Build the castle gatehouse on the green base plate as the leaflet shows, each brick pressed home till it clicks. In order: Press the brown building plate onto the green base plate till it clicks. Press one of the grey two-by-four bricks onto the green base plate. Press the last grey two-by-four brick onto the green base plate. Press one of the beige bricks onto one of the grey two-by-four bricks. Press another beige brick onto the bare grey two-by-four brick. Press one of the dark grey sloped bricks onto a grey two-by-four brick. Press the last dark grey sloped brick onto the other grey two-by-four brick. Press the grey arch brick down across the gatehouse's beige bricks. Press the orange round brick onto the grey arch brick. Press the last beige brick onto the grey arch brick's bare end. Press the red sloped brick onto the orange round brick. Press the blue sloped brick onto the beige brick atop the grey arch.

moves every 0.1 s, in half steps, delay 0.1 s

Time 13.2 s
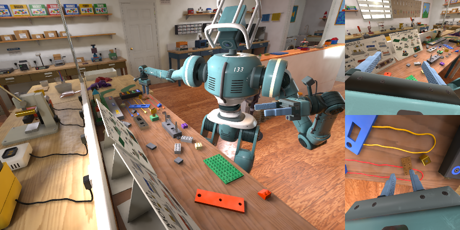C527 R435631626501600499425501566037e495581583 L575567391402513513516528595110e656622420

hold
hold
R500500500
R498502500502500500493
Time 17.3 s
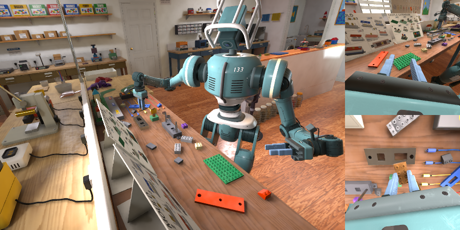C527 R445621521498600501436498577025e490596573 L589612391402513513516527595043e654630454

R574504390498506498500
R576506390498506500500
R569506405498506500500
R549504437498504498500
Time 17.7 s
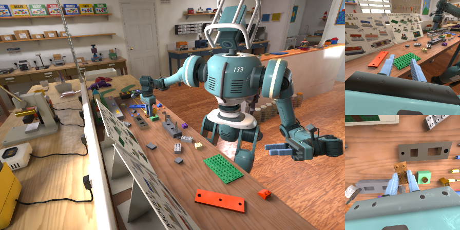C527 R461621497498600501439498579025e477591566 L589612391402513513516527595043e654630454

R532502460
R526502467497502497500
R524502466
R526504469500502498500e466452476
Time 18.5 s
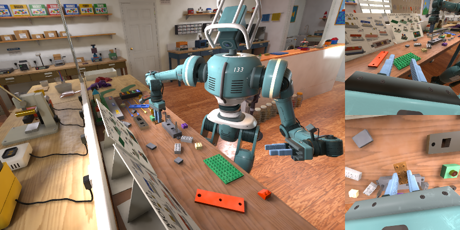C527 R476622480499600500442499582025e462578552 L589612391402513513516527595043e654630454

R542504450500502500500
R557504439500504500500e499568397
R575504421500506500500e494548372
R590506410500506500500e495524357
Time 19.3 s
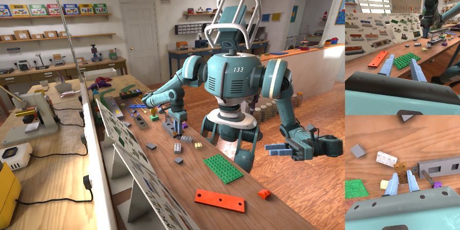C527 R506624449498600501448499585025e462599502 L589612391402513513516527595043e654630454

R604512419498506498500e530454378
R602514421499506496500e539442384
R602514421499506496500e548436390
R604516419e563440395
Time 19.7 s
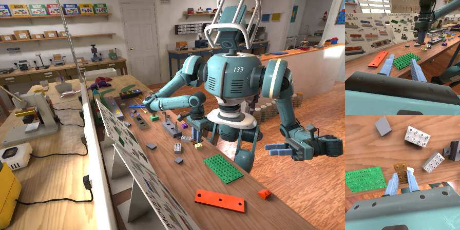C527 R528627431498600501451499587025e470591474 L589612391402513513516527595043e654630454

R601516418498504498500e580468411
R594522421499504496500e588496430
R582530428499504496500
R558532443
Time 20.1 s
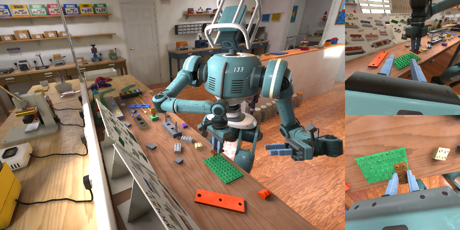C527 R552632412498600501454499589025e491583451 L589612391402513513516527595043e654630454

R533524464
R514516483
R506508491
R503504495500500498500
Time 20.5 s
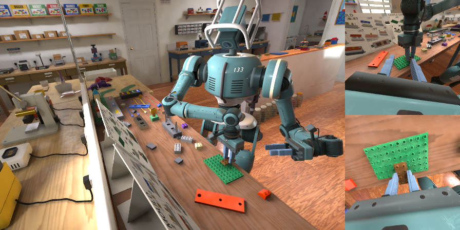C527 R558636405499600500454500589025e497584449 L589612391402513513516527595043e654630454

hold
hold
R500498500
R493488496
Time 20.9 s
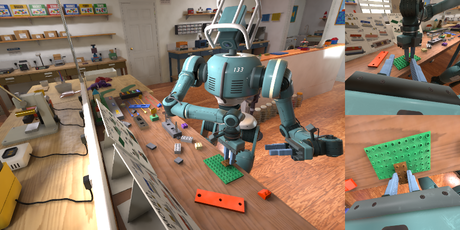C527 R558636405500600500454500589025e497584449 L589612391402513513516527595043e654630454

R487480495
R483484494500502502500
R481496492
R487508493
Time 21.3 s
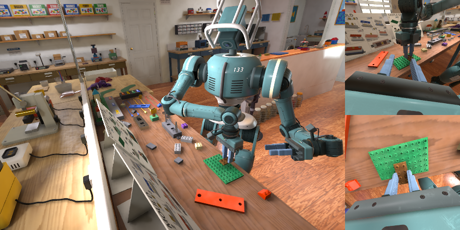C527 R556633403499600500455500589025e496583449 L589612391402513513516527595043e654630454

R494516499502500500500
R498516500
R500510500
hold
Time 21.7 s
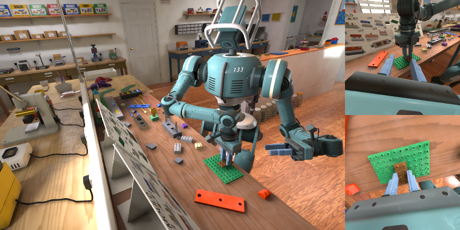C527 R554636403499600501455499589025e496583449 L589612391402513513516527595043e654630454

hold
hold
R500504500
R500510500
R498510500498500502500
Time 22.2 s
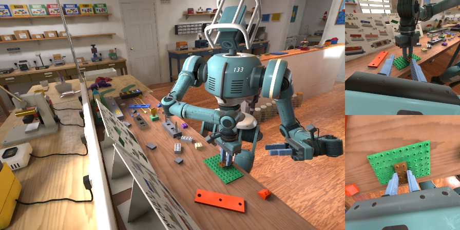C527 R554638403498600501455499589025e496584449 L589612391402513513516527595043e654630454

R500508500
R500508500500500500500
R500510498
R500516500
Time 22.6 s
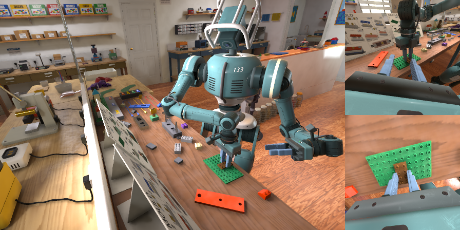C527 R554639403498600500455499589025e496585449 L589612391402513513516527595043e654630454

R500524500
R500534500
R500540500
R500538500
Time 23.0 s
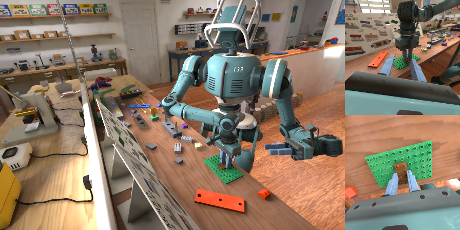C527 R554640403498600500455499589025e496585450 L589612391402513513516528595043e654630454

R500536500
R500520500
R500506500
R500502500
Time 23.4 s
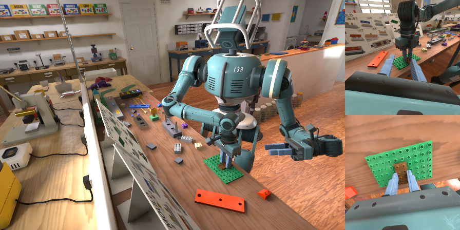C527 R554640403498600499455499589025e496585450 L589612391402513513516527595043e654630454

hold
hold
hold
R500502502502500500510
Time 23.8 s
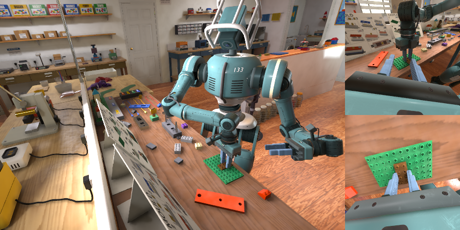C527 R554640403498600499455499589025e496585450 L589612391402513513516527595043e654630454

R500502502502500500505
hold
hold
R500498500
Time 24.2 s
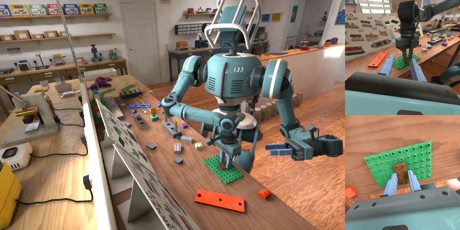C527 R554640403498600500455499589030e496585450 L589612391402513513516527595043e654630454

R493484503
R482466506498500500514 L498500502
R452454520 L484502507
R421448533 L464506512500500498500
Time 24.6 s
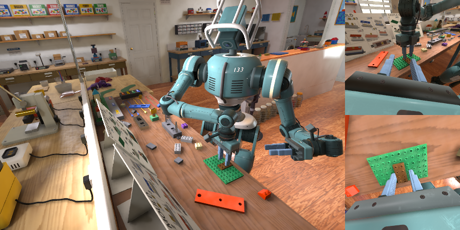C527 R551635404498600499455500589039e494583450 L589612391402513513516527595043e654630454

R400454541 L437508523499500494500
R389462545 L414512536498500489500
R387470548 L401514547500502482500
R384474550 L398516553499502475500e471508500
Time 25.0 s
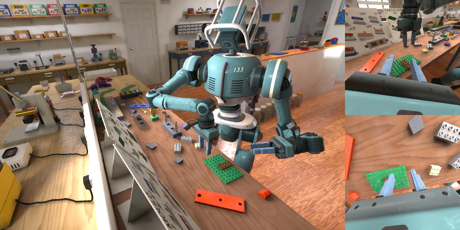C527 R529626413498600499455500589044e476579461 L574614397403518513518527595043e650632456

R384480550 L396516559499502469500e463510490
R384484550 L398518563500502463500e458514476
R384488550 L403518566499502459500e445516461
R386492550 L406518571500502457500e425516452
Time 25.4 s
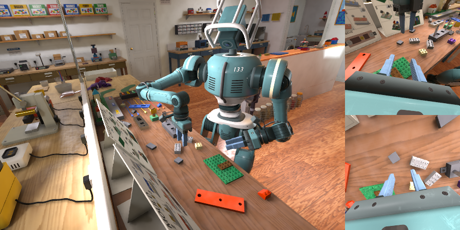C527 R504621424498600500455500589044e460575481 L551617410410541514525522594043e642634454

R393498546 L409516576498502454500e402512451
R409502541 L410516578499502451500e391502436
R434506528500500502500 L416518579499500449500e392486408
R457508517 L424520583497500448500e386470396
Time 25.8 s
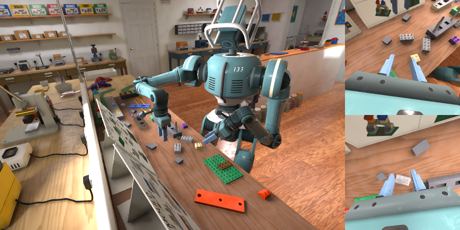C527 R482621433499600500455499589044e452572501 L531620427429569515532513594043e622636442

R480506508 L433522587497500448500e379454409
L441520589497500452500e378442433
L461520583497500460500e400446461
L479520573498500471500e429458480
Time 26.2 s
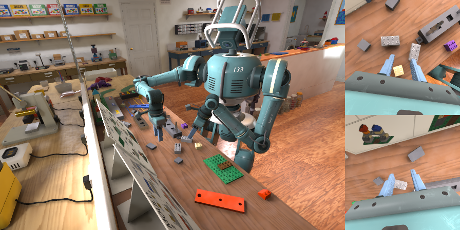C527 R478622435498600500455499589044e452572505 L517625446458590511534504594043e597627424

L494516554500500482500e460474487
L502510535e480484487
L504504517e494492490
hold
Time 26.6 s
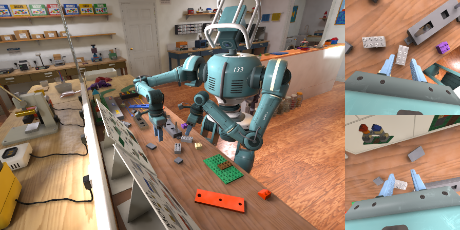C527 R478622435498600500455499589044e452572505 L516628456468594511534501594043e586621420

hold
hold
L494520501500500498500e505496489
L489540502e507490477
L487546501e510490474
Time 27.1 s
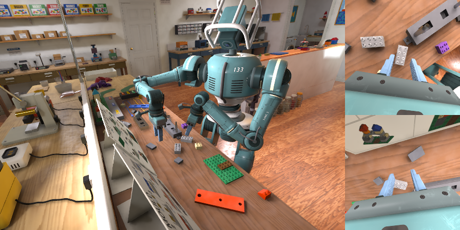C527 R478622435498600500455499589044e452572505 L515629456469594511534500594043e587620419

L490544500502500500500e508490475
L494530501e505490479
L496516501e501492486
L498508502e499494494
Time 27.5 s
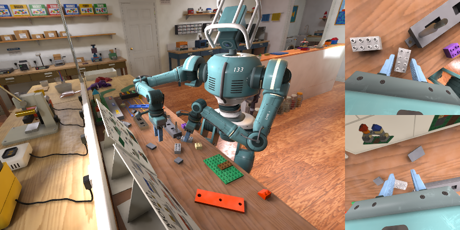C527 R478622435498600500455499589044e452572505 L513638457469594512534500594043e588618413

hold
hold
hold
L500500500500500500460
L500500500500500500460
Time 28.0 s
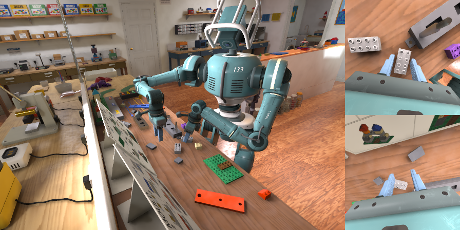C527 R478622435498600500455499589044e452572505 L513639457469594512534500594043e588617412

L500500500500500500462
hold
hold
hold
L500490498
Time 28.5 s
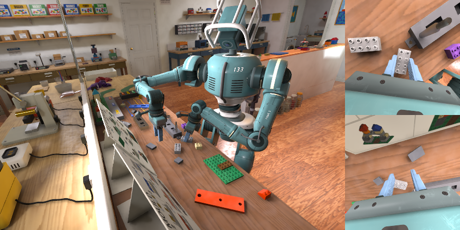C527 R478622435498600500455499589044e452572505 L513639457469594512534500594031e588617412

L500474498e486478478
L510456484500496500500e486456454
L523440460500488498500e499448440
L537436437500480498500e518444430
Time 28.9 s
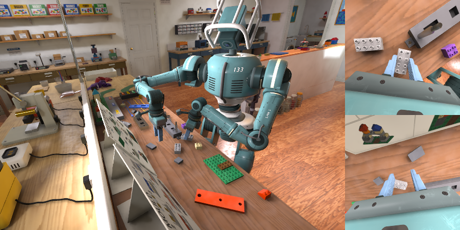C527 R478622435498600500455499589044e452572505 L513634455468594511533500594031e586612408

L549446421498472500500e542446425
L556460408498466500500e563454430
L559472403500464498500e576472445
L561484401500462498500
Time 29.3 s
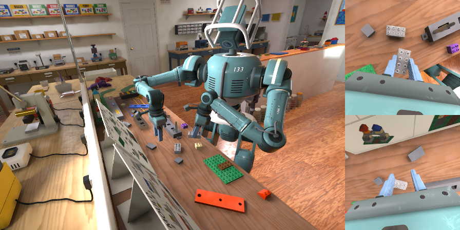C527 R478622435498600500455499589044e452572505 L524622439467594505514500599031e595601392

L561494403498462500500
L559500401498462500500
L560508399498464500500
L561518401498464498500
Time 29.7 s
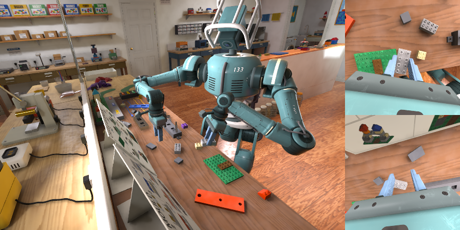C527 R478622435498600500455499589044e452572505 L537620417467594495485500599031e615599385

L558526407500466498500
L552536415500472500500
L545546428498480500500
L530542451498488500500
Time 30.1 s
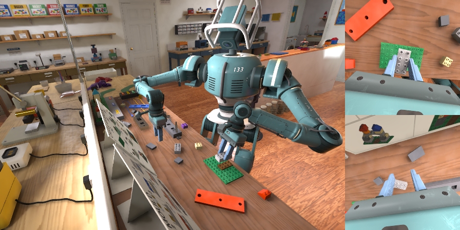C527 R478622435498600500455499589044e452572505 L550625397469594488461500592031e636597385

L516532475
L507520489500498500500
L503512497
L500506498
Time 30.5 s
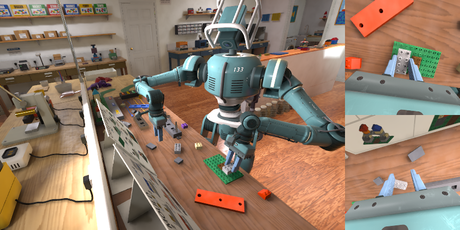C527 R478622435498600500455499589044e452572505 L554632389470594485456500590031e644597387

L500502500
hold
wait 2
L498504500500500502500
L496508499
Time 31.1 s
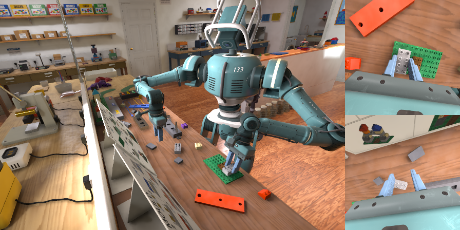C527 R478622435498600500455499589044e452572505 L554633389470594485456500590031e644597387

L497510497
L498510500
L500510500
L500510500
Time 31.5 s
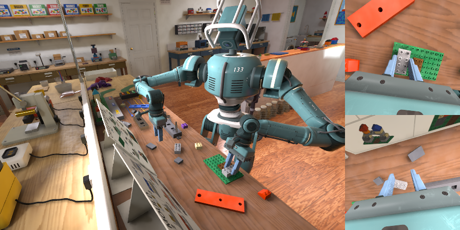C527 R478622435498600500455499589044e452572505 L554635389470594485456500590031e644598388

L500508500
L498508500
L498514500
L498524500
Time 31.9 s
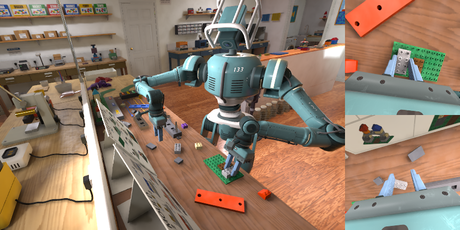C527 R479622435498600500455499589044e452572505 L554637389469594485456500590031e644598388

L498532500
L498538500
hold
L498534500
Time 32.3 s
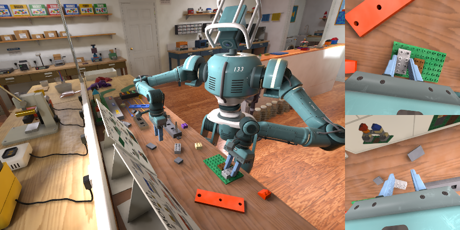C527 R479621435498600500455499589044e452572505 L554638389469594485456500590031e645598388

L500520500
L500508500
L500504500
hold
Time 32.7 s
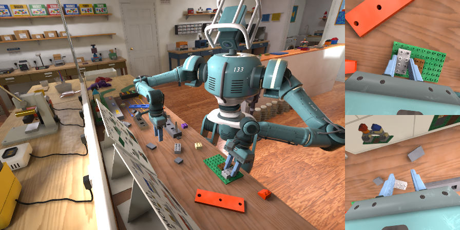C527 R479622435498600500455499589044e452572505 L553638389469594485456500590031e645599388

hold
hold
L500500500500500500500
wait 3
L500500500500500500510
L500500500500500500506
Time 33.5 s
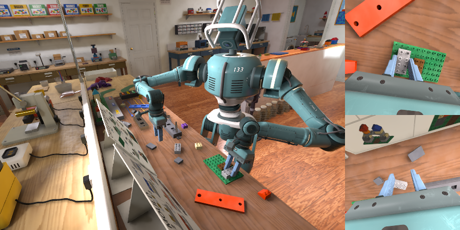C527 R478622435498600500455499589044e452572505 L553638389469594485456500590031e645598388

hold
hold
hold
R510504502500496500500 L500488500
R520508502500490502500 L502472500
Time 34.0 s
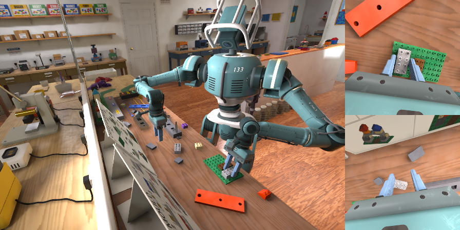C527 R478622435498600500455499589044e452572505 L553637389469594485456500590037e645598388

R530510503496476507500 L520456494500504500500
R538512503491462510500 L544450487500510500507
R540512503490452510500 L568450481500518500500
R536510504490448510500 L588454475500524498500
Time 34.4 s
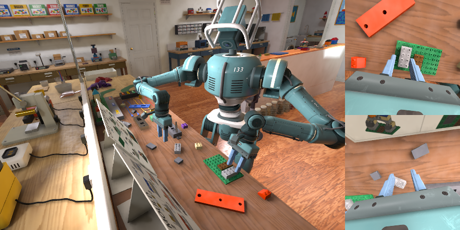C527 R485624435494600496440499580044e452573504 L558629388468594486459500591037e649593387

R534510504487446511500 L599462471500526498500
R532510503486446509500 L599468471500526500500
R532510503486446507500 L590480475500524500500
R530512503484446507500 L577490478500520498500
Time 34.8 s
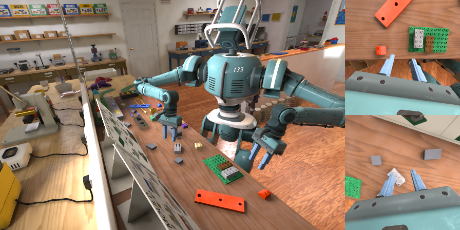C527 R492626436490598483413500550044e452574506 L579621382467594492477500597044e672576394

R528514502485450505500 L555500484500512498500
R526514502487456503500 L535508490500506500500
R522516503492468500500 L518508494
R516514502494480499500
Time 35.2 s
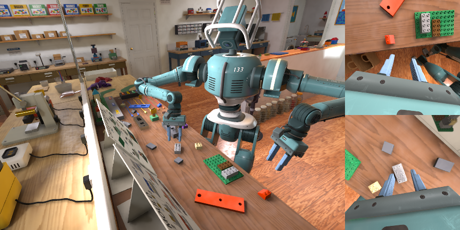C527 R499629437496595470401500514044e452576510 L592620378467594495487500599044e682563402

R510508502
R504504501500498500500
Re499494496
hold
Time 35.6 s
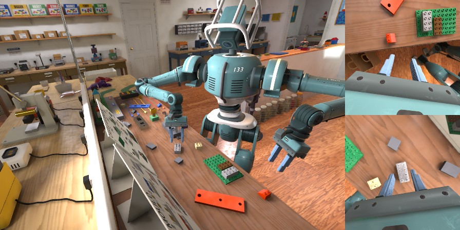C527 R501631437499595468400501505044e452577512 L592621378467594495487500599044e682562402

hold
R500514500
R500530498
R501538496
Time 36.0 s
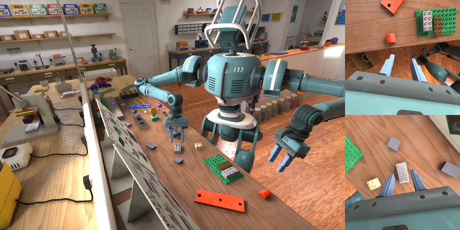C527 R501632437499595468400500505044e452577512 L592621378467594495487500599044e682562402

R501538496500502502500
R501528496
R500516498
R500508500
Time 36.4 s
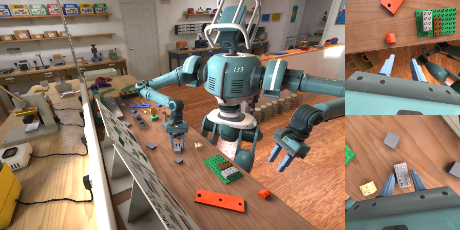C527 R501639436498595467400500505044e453581511 L592621378467594495487500599044e682562402

hold
hold
hold
R498500500500500500460
R498500500500500500460
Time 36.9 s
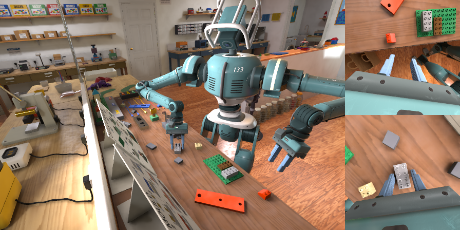C527 R501640436498595468400500506044e453581511 L592621378467594495487500599044e682562402

R500500500500500500460
hold
hold
hold
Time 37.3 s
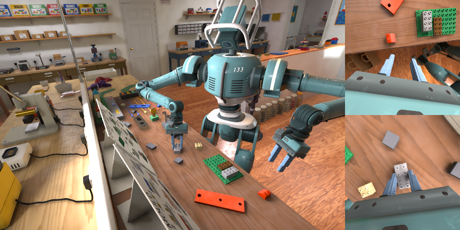C527 R501640436498595468400500506031e453581511 L592621378467594495487500599044e682562402

R500490500
R500476498
R510458494500506500500
R526442485500516500500
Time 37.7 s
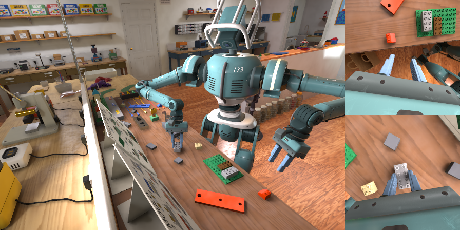C527 R501637436498595468400500506030e453580510 L592621378467594495487500599044e682562402

R547440474500530498500e510492420
R562452463500544498500e526502387
R571468457500554500500e544514369
R575484458500556500500
